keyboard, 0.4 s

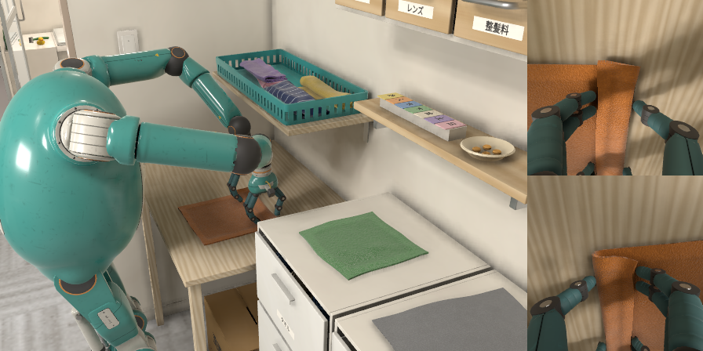R -13 842 1469, 6 100 6, -92 8 -38, 56, tips 0 -36 145, 12 37 146, -12 37 146. L -71 844 1612, 9 100 0, 92 -8 39, 51, tips 0 34 145, 12 -34 146, -12 -34 146. Base. Camera 868, -1 43 90, 100 3 0

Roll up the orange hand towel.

R> d5 w2 l1 x11 thumb 0 13 -2 index 0 -9 -1 middle 0 -9 -1 L> d4 w2 x15 thumb 0 -15 -2 index 0 12 -1 middle 0 12 -1
